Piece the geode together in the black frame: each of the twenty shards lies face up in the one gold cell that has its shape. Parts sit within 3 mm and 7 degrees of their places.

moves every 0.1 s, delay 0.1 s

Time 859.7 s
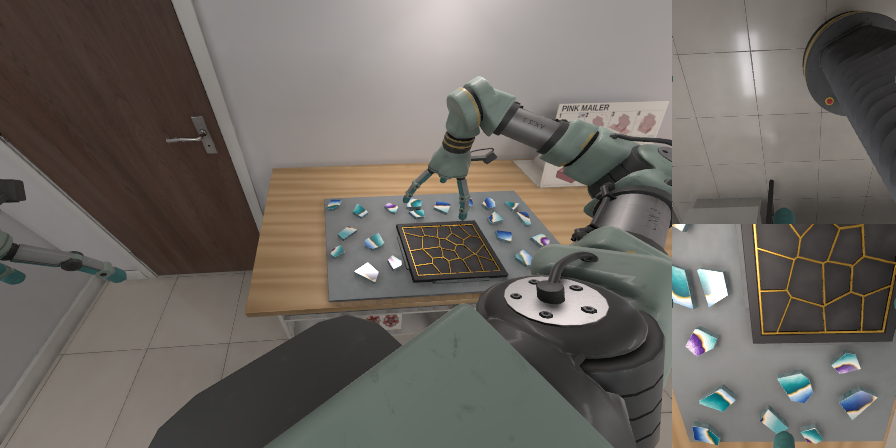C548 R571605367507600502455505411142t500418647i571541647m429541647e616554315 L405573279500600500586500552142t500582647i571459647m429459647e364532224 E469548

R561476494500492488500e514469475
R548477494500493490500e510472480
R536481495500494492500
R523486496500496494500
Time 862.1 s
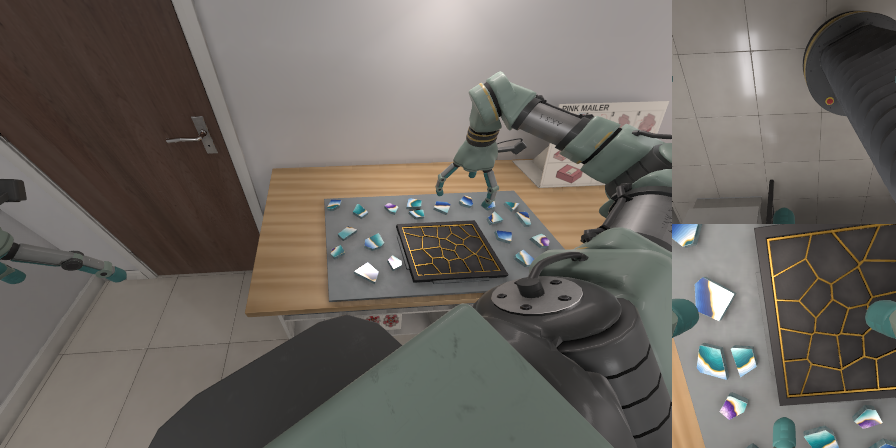C548 R586606374518598503443513419111t500434647i554531647m446532647e618553314 L405574279500600500586500552142t500582647i571459647m429459647e364532225 E469548

R446544535504533508500t500507500i490494500m510494500e457541538
R445544535503533508500t500508500i490494500m510494500e454531537
R445543536503533508500t500508500i490494498m510494498e452528534
R447542535502532508500t500508500i490494494m510494494e450525532
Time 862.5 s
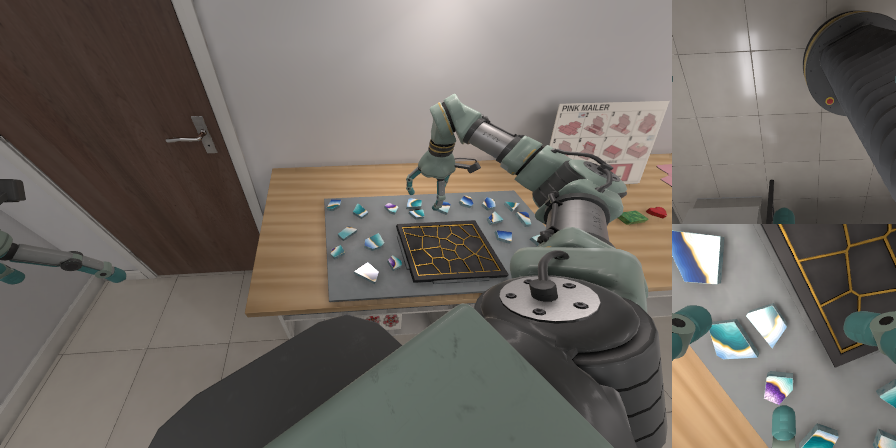C548 R568621386510600501416509446087t500443647i542524647m457524647e605567326 L405573279500600500586500552142t500582647i571459647m429459647e364532224 E469548

R450540533501531508500t500509500i490494490m510494490e450525527
R458537527501526506500t500509500i495497494m505497494e455521522
R468531520501520505500t500512494i496498494m504498494e464516516
R480520512501512503500t500512490i497498495m503499495e476511509
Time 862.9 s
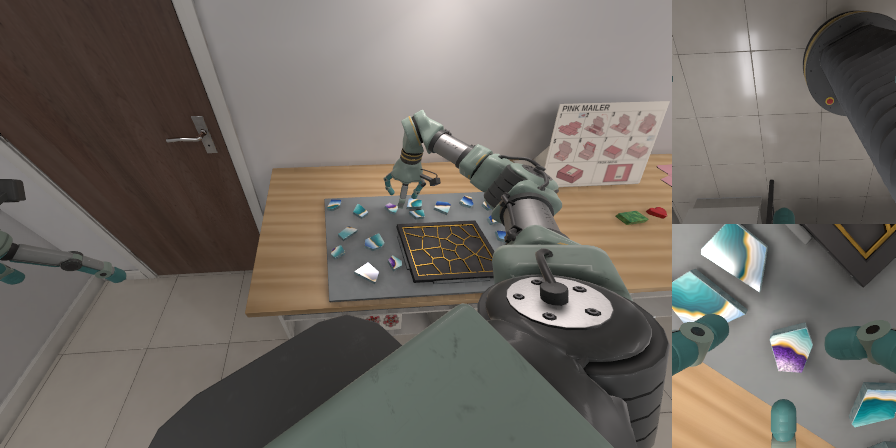C548 R553634397502600499403502477063t500454647i531518638m468518638e589575335 L405573279500600500586500552142t500582647i571459647m429459647e364532224 E469548

Rt500511489i499499498m501499498
Rt500508498i494496497m507496497
Rt500498502i500500499m501500499
Rt500499499
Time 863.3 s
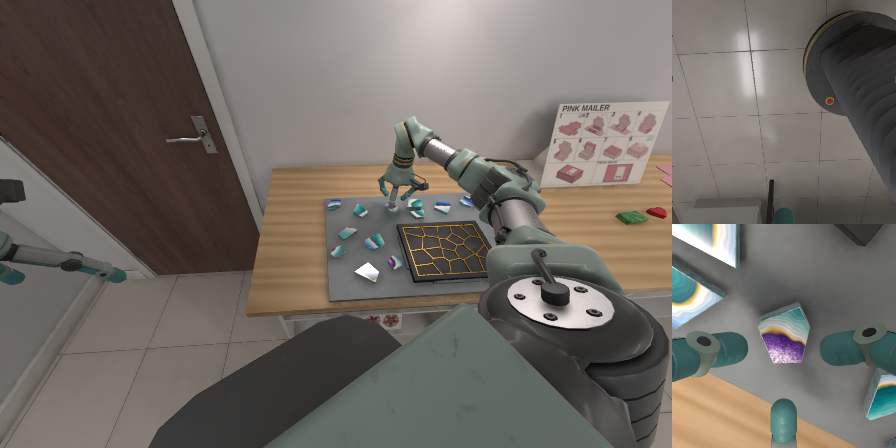C548 R549638399500600500401500484047t500468638i527515634m473515634e584578337 L405573279500600500586500552142t500582647i571459647m429459647e364532224 E469548

Rt500500495
hold
Rm499500500
R500498499
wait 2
R500498499
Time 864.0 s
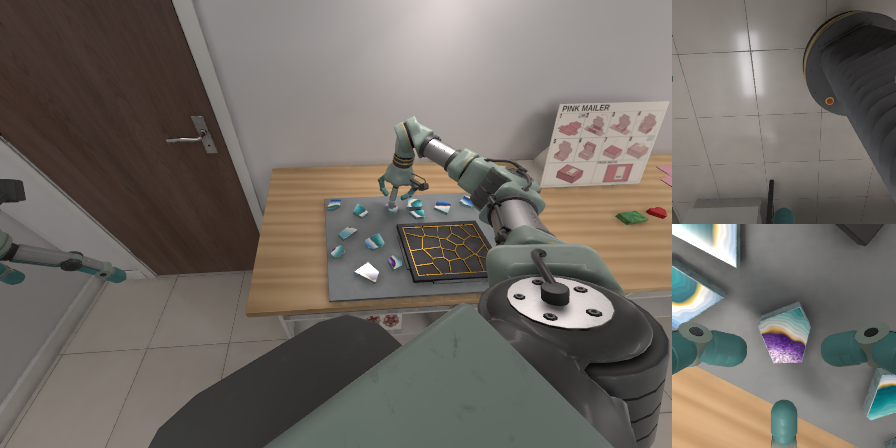C548 R549638399500600500401500484050t500467634i529516634m471516634e584578337 L405573279500600500586500552142t500582647i571459647m429459647e364532224 E469548

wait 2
R500513497
R501527496
R501530496
R501521497
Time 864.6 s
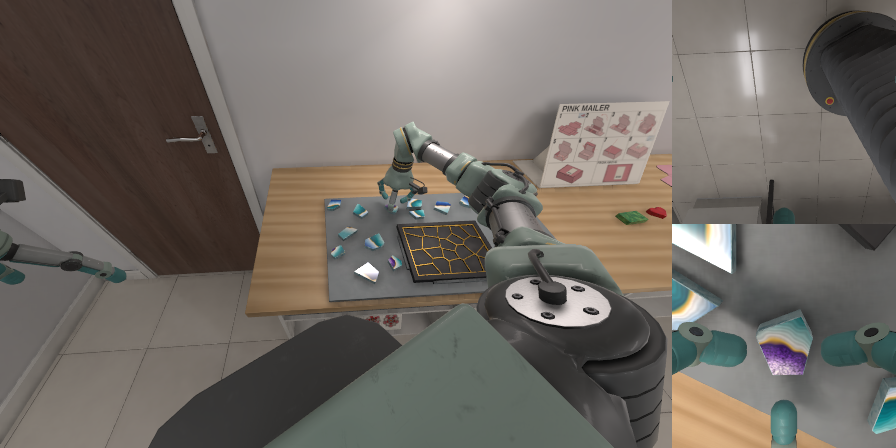C548 R549643399500600500401500484050t500467634i529516634m471516634e584579337 L405573279500600500586500552142t500582647i571459647m429459647e364532224 E469548

R500510498
hold
hold
hold
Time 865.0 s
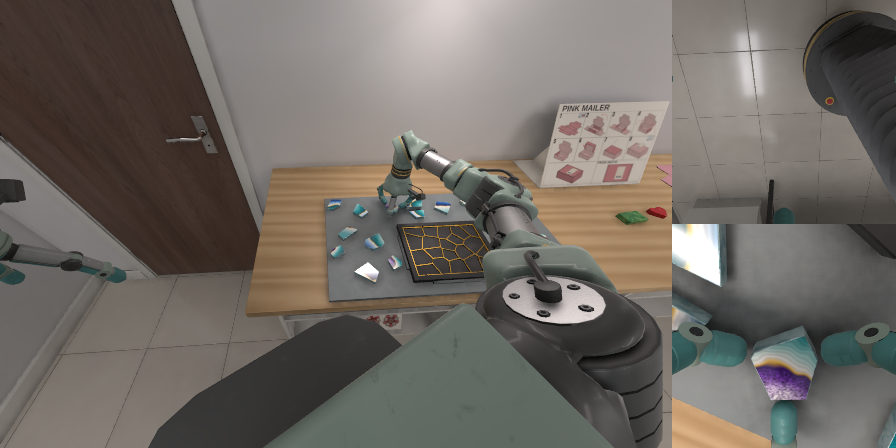C548 R550648399500600500401500484050t500467634i529516634m471516634e583582336 L405573279500600500586500552142t500582647i571459647m429459647e364532224 E469548

Rt500504499i496498499m504498499
Rt500505499i495498499
Ri496498499m504498499
Ri495497500m505497500
Rt500497501i499499499m501499499
Rt500500499i495497497m505497497
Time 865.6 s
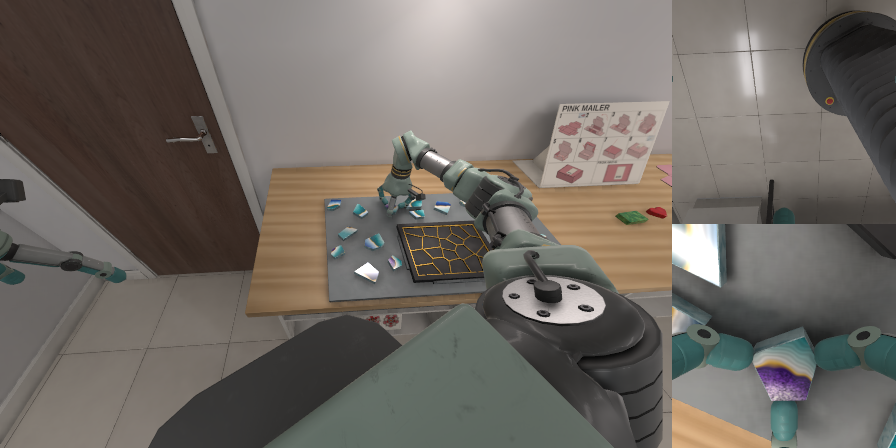C548 R550648399500600500401500484041t500471633i525514633m475514633e583582336 L405573279500600500586500552142t500582647i571459647m429459647e364532224 E469548

Rt500505498i491495495m508495495
Rt500507497i489494494m511494494
Rt500505498i493496497m507496497
Rm506497497
Rm507496497
Rt500505498
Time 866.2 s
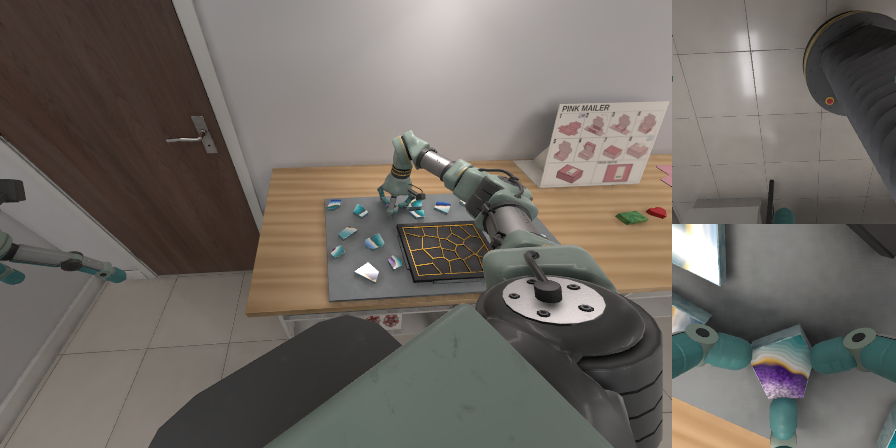C548 R550648399500600500401500484038t500470633i523513632m477513631e583582336 L405573279500600500586500552142t500582647i571459647m429459647e364532224 E469548

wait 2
R500494499
R501487498500499500500
R504479495500490500500
R508475490500479500500t500506498i492495496m508496496
R513476483500463500500
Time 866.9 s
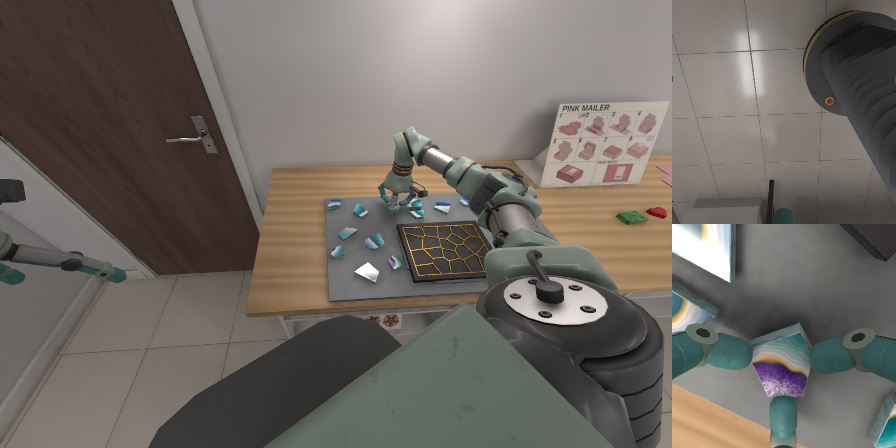C548 R550644398500600500402500479038t500470633i522513632m478512632e584581336 L405573279500600500586500552142t500582647i571459647m429459647e364532224 E469548

R518480477500450500500
R522488473500439500500
R525493471500434500500
R525497470500431500500
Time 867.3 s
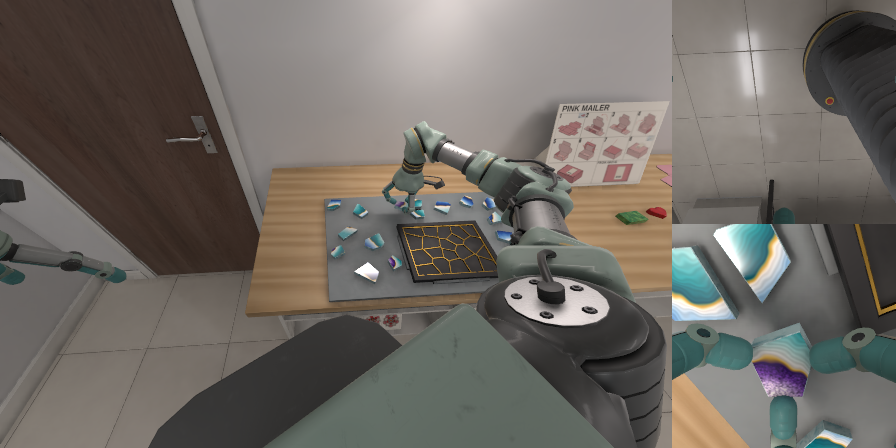C548 R556639392500600500428500430038t500471633i522513632m478512632e593575333 L405573279500600500586500552142t500582647i571459647m429459647e364532224 E469548

R525498469500430500500
R525498469499429500500
R526498469499429500500
R526498469500429500500t500507496i492495495m508495496
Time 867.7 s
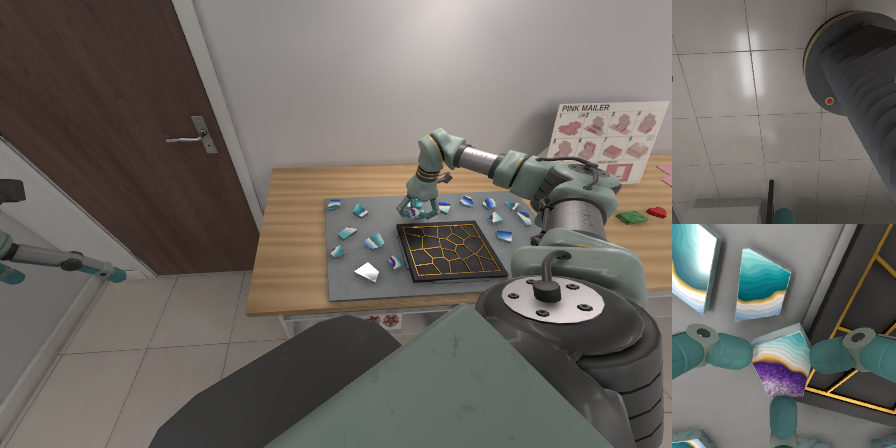C548 R564638382500600500499500400038t500471633i522513632m478513632e604568326 L405573279500600500586500552142t500582647i571459647m429459647e364532224 E469548

R526499469500429500500
R525498469500429500500
R525498469499430500500
R525498470499430500500
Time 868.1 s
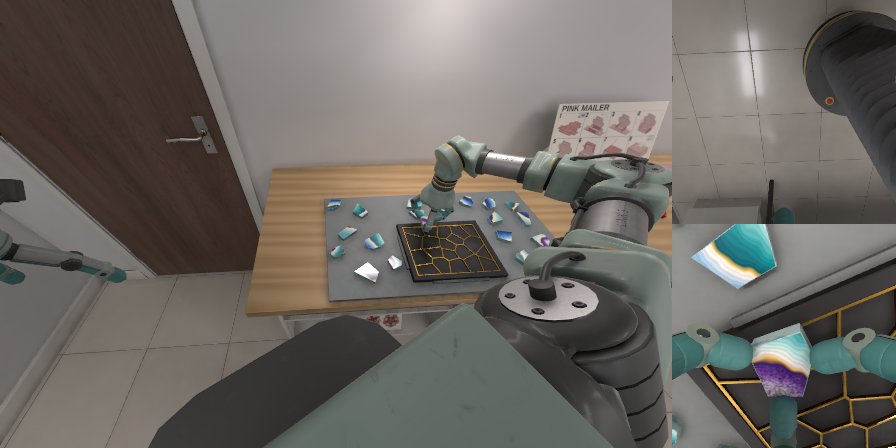C548 R573638373500600500571500429038t500471633i522513632m478513632e613561319 L405573279500600500586500552142t500582647i571459647m429459647e364532224 E469548

R525498470499430500500
R525498471500431500500
R523499472500435500500
R520503476500445500500
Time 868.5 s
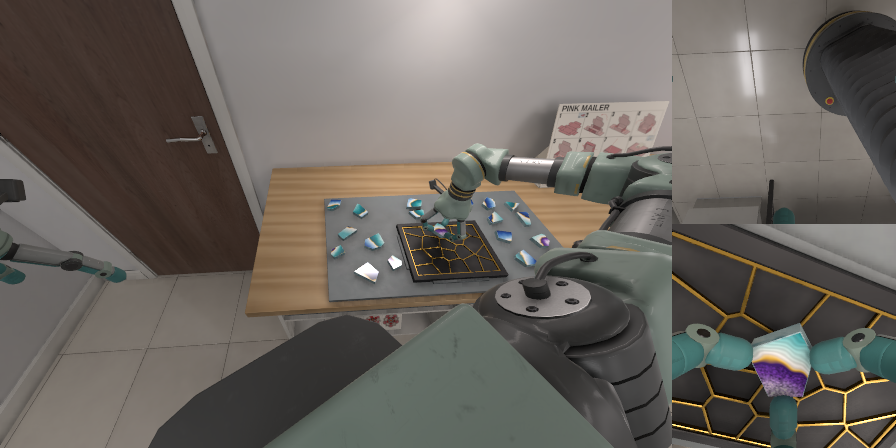C548 R581638363500600500600500499038t500471633i522513632m478513632e619554311 L405573279500600500586500552142t500582647i571459647m429459647e364532224 E469548

R515507481499457500500
R509507488499473500500
hold
hold
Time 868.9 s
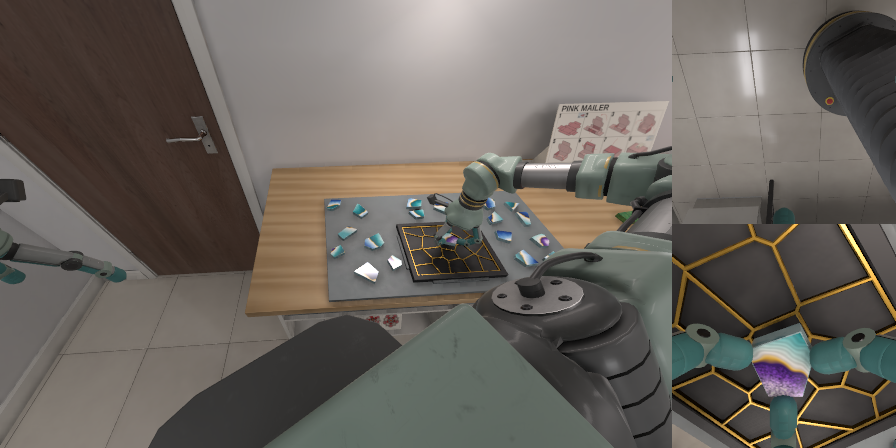C548 R586641358500600500590500544038t500471633i522513632m478513632e622549307 L405573279500600500586500552142t500582647i571459647m429459647e364532225 E469548

hold
hold
R501500498500500501500
R501503498i492494496
R501507498
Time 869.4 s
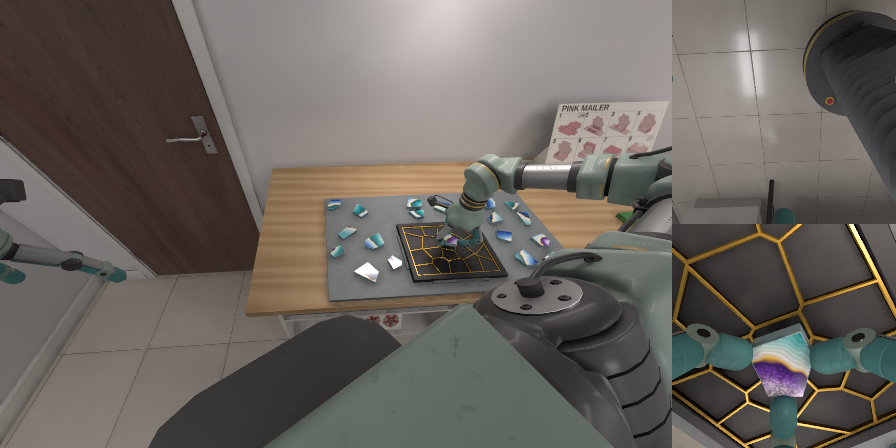C548 R586641358500600499589500546038t500471633i522513632m478513632e622549307 L405573279500600500586500552142t500582647i571459647m429459647e364532225 E469548

R500509498
R499508498
R499506498
R500503498
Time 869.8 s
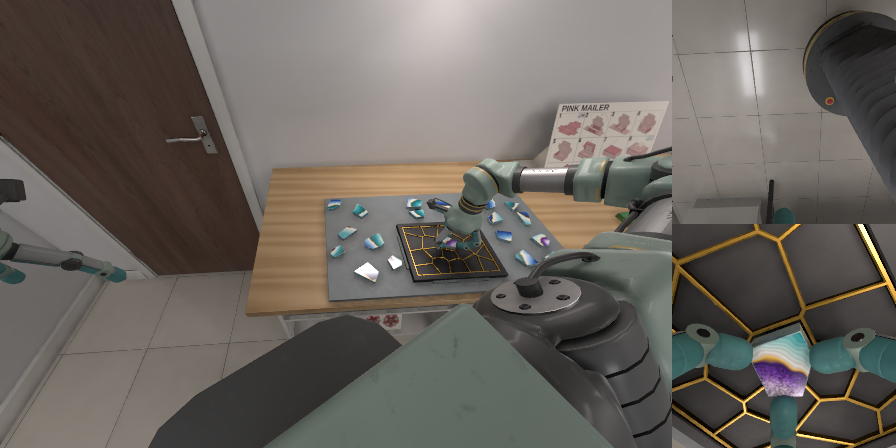C548 R586644358499600499589501546038t500471633i522513632m478513632e622550308 L405573279500600500586500552142t500582647i571459647m429459647e364532225 E469548

R500501499
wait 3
Rt500503498i496497498m504497498
R500497498t500500501i499500500m501500500
Rt500498500i501501500m499501500
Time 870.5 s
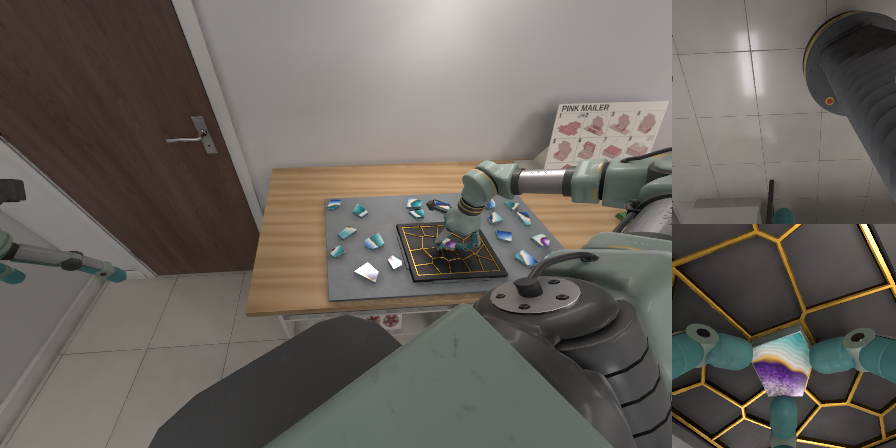C548 R586645358499600499589501546038t500471633i522513632m478512632e621550308 L405573279500600500586500552142t500582647i571459647m429459647e364532225 E469548

R500495498t500497500i503502500m497502500
R499491499t500496500i504502500m496502500
R497485499t500497501i506503503m494503503
R487483499500496500500m495503503
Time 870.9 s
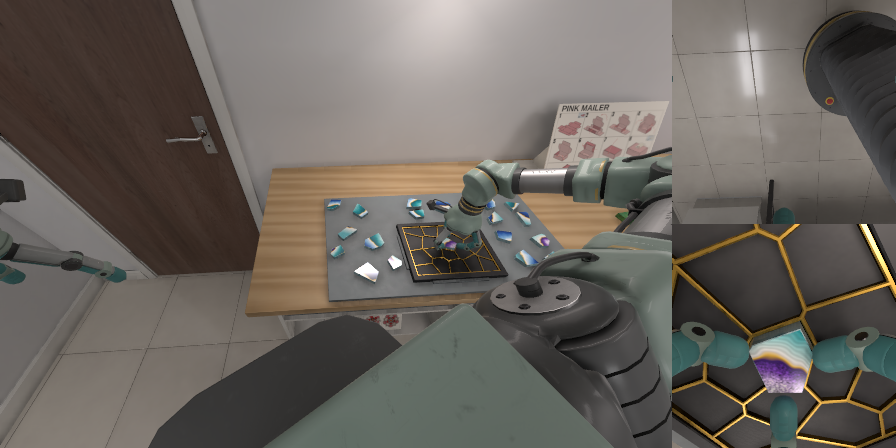C548 R586644357499600499589501546043t500468633i525514632m475514632e622550308 L405573279500600500586500552142t500582647i571459647m429459647e364532225 E469548

R473484499500492500500i503502502
R451488501500484500500
R433491502500479500500
R421494503501475500500
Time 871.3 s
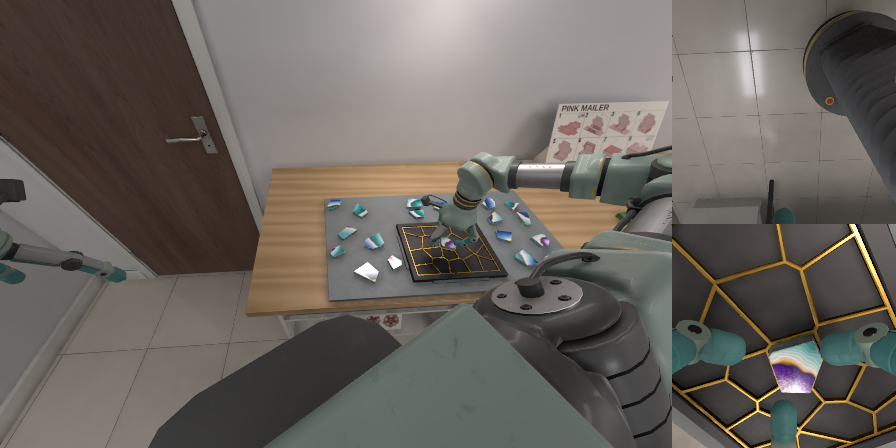C548 R579640358499600499585501552051t500466634i529516635m471517635e621551309 L405573279500600500586500552142t500582647i571459647m429459647e364532225 E469548

R416496502501474500500
R414497502501473500500e455542543
R416498501501473500500
R428501501501477500500
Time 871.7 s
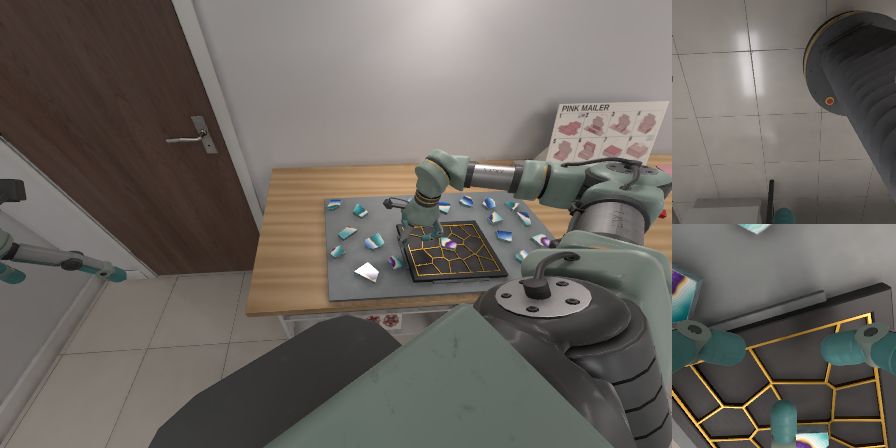C548 R553639359500600499567501574051t500466634i529517635m471517635e611565321 L405574279500600500586500552142t500582647i571459647m429459647e364532224 E469548

R445504501501482499500
R467503500
R484501499500495500500
hold
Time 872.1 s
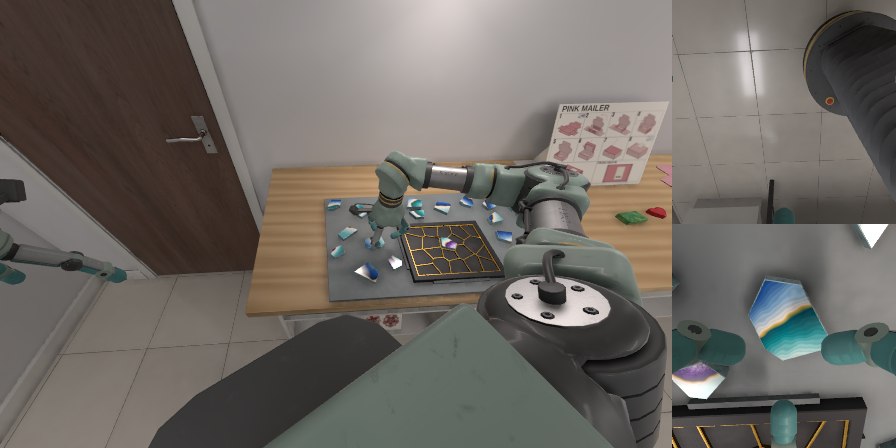C548 R533640359500600500549500587051t500466634i529517635m471517635e597573331 L405574279500600500586500552142t500582647i571459647m429459647e365532224 E469548

hold
R500499499
hold
hold
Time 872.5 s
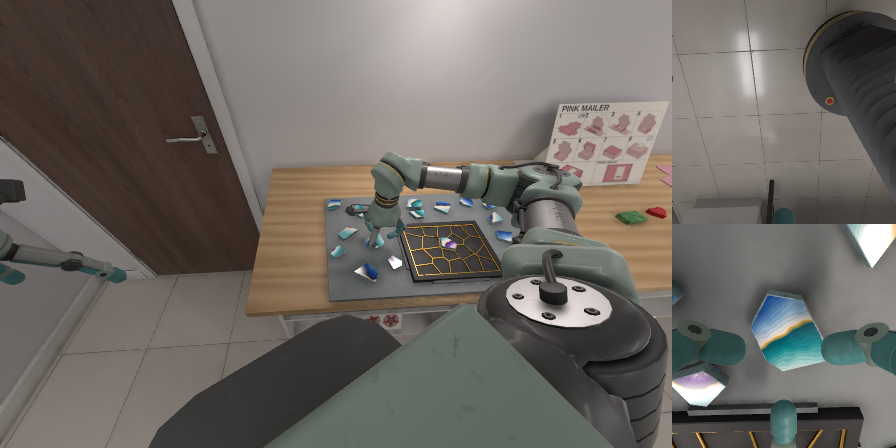C548 R532640360500600500547500588051t500466634i529517635m471517635e596573332 L405573279500600500586500552142t500582647i571459647m429459647e364532224 E469548

hold
R500499499
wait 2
R499505499t500497505i504502504m497502504
R498511498
R498516498
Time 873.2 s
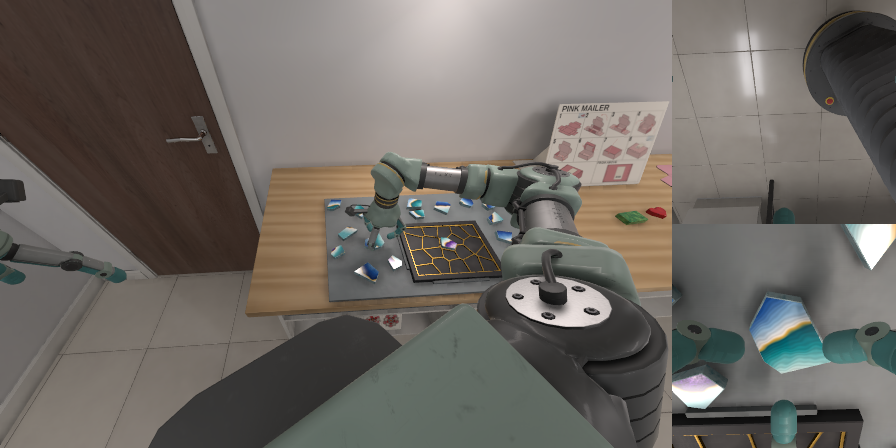C548 R531641360500600500547500588056t500464637i531518637m469518637e596573332 L405574279500600500586500552142t500582647i571459647m429459647e364532224 E469548

R499517498
R499515499
R499512499
R500507499
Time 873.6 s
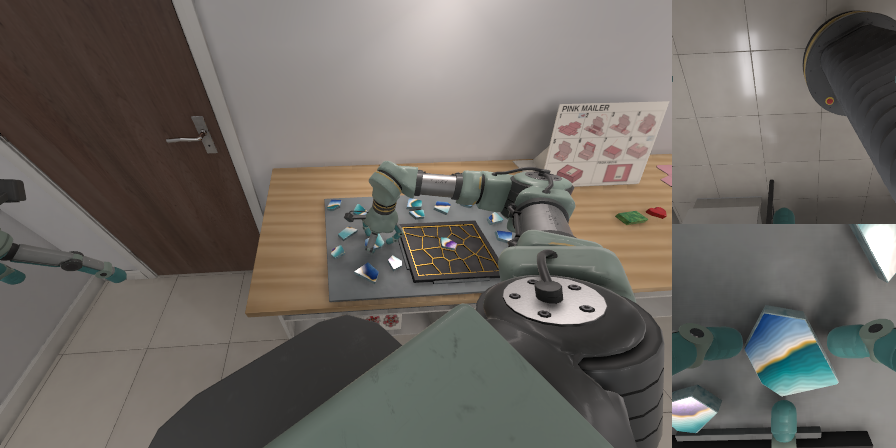C548 R531647359500600500547500588059t500463639i533519639m467519639e595576331 L405574279500600500586500552142t500582647i571459647m429459647e364532224 E469548

R500503499
Rt500499500
hold
Ri499500500
hold
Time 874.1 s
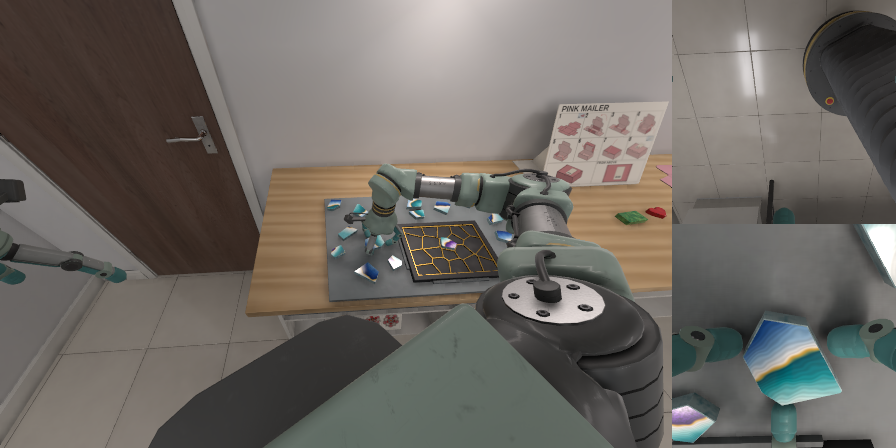C548 R531648360500600500547500588059t500463639i533519639m467519639e595577332 L405574279500600500586500552142t500582647i571459647m429459647e364532225 E469548

Rt500503497i495497494m505498494
Rt500505494
Ri496498495m504498495
Rt500502498i499500500m500499500
Rt500501503i495497499m504497499
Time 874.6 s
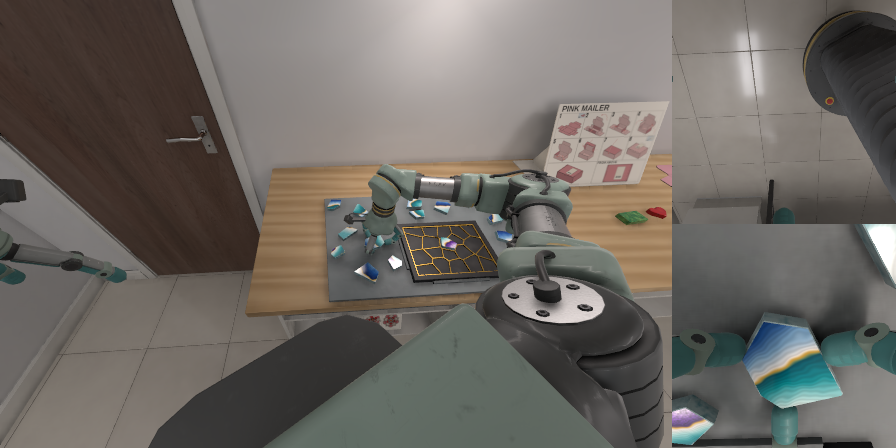C548 R531648359500600500547500588050t500466634i529517633m472517633e595577331 L405574279500600500586500552142t500582647i571459647m429459647e364532224 E469548

Rt500505502i491494497m509494497
Rt500508500i488493495m512493495
Rt500509498
R500495499i490495496
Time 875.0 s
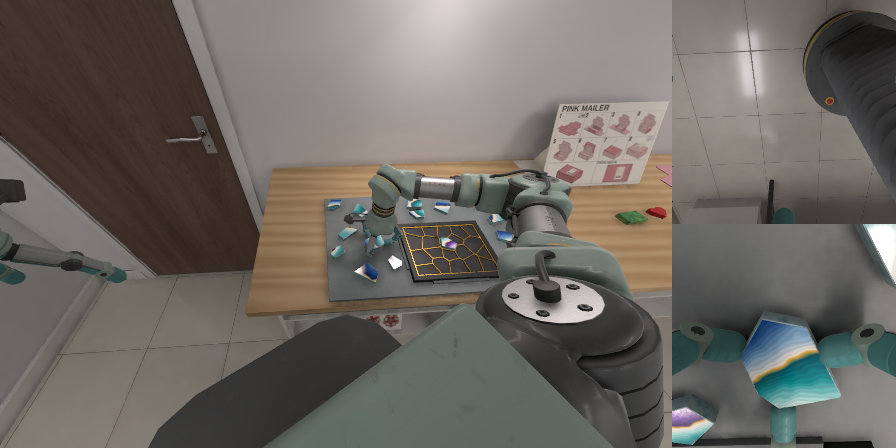C548 R531648359500600500547500588048t500466637i527515634m473515633e595577331 L405574279500600500586500552142t500582647i571459647m429459647e364532224 E469548

R500490499m510495496
R505482499500505500500
R513475499500514500500
R525473498500528500500
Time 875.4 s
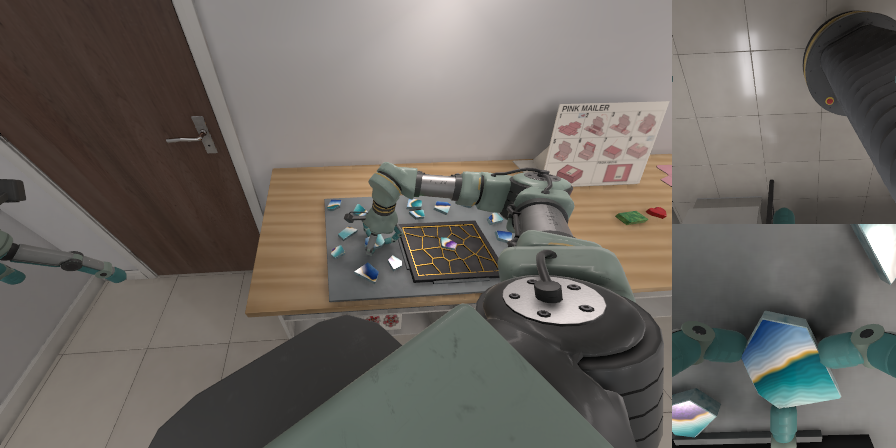C548 R531646359500600500548500588047t500467638i527515634m473515633e595576331 L405574279500600500586500552142t500582647i571459647m429459647e364532224 E469548

R537477498500542500500
R548484498500554500500
R555491498500561500500
R558495499500565500500
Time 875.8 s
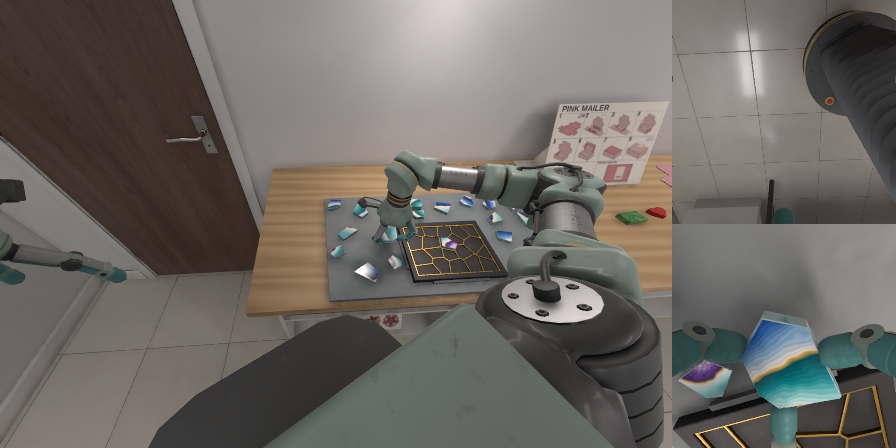C548 R541639359500600500579500562047t500467638i527515634m473515633e604570327 L405574279500600500586500552142t500582647i571459647m429459647e364532224 E469548

R559497499500567500500
R559498499500567500500t500509496i491494497
R559498499500567499500
R559498499501567499500
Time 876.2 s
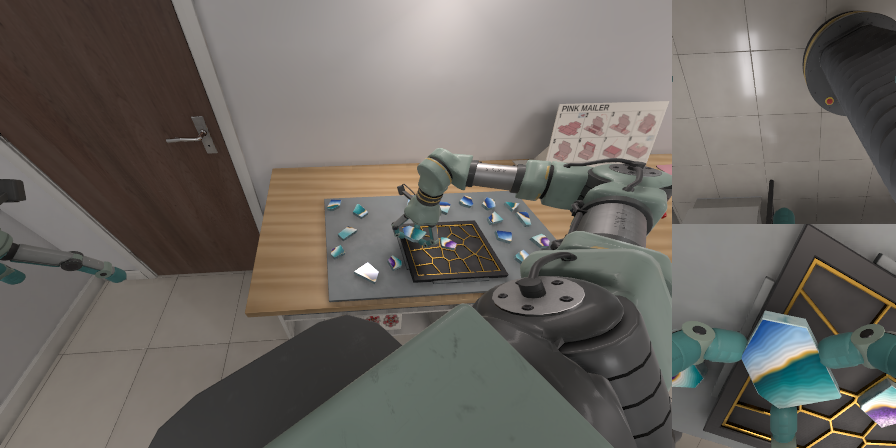C548 R560638359500600500600500493047t500467638i527515634m473515633e614562317 L405573279500600500586500552142t500582647i571459647m429459647e364532224 E469548

R559497499501568499500
R560497498501568500500
R560497498500568500500
R559498499500567500500
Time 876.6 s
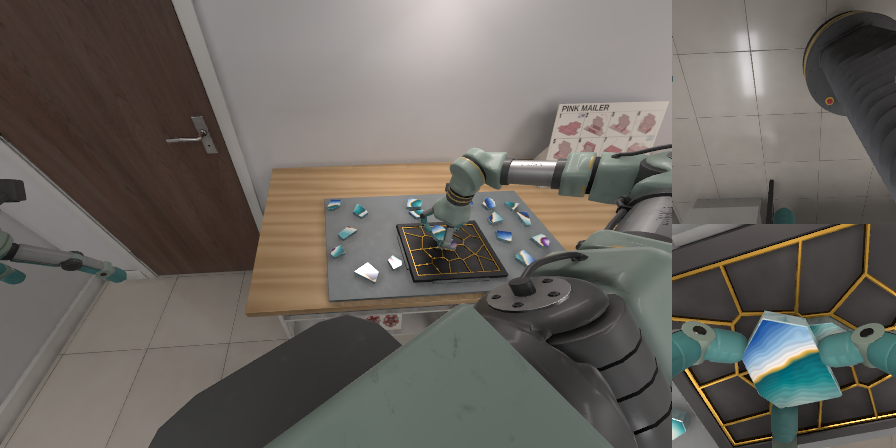C548 R579638360500600500568500426047t500467637i527515634m473516633e621550310 L405574279500600500586500552142t500582647i571459647m429459647e364532224 E469548

R556498499500565500500t500509496i490494496m509494497
R550501498501558500500
R541505498501547500500
R529507498501533499500
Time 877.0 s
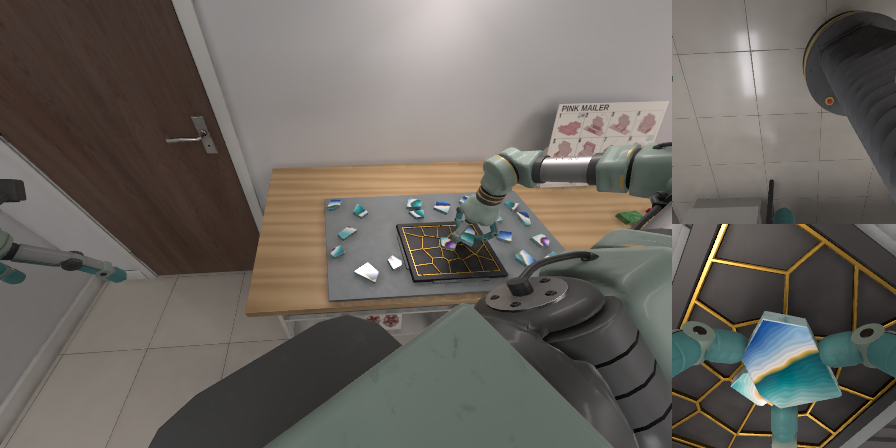C548 R598638360500600500501500400047t500467637i527515634m473516634e623543304 L405574279500600500586500552142t500582647i571459647m429459647e364532225 E469548

R516505499
hold
R502499499500502500500
R500499498
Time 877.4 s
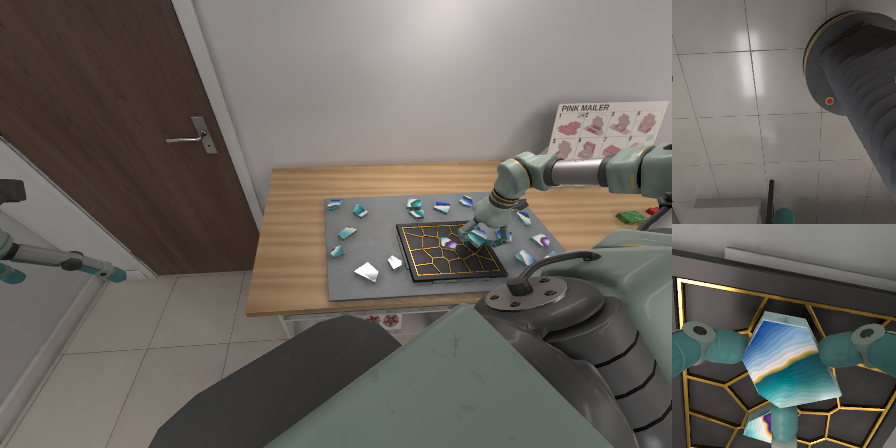C548 R605640360500600500473501404047t500467637i527516634m473516634e623542304 L405574279500600500586500552142t500582647i571459647m429459647e364532225 E469548

hold
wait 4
R499497499
hold
hold
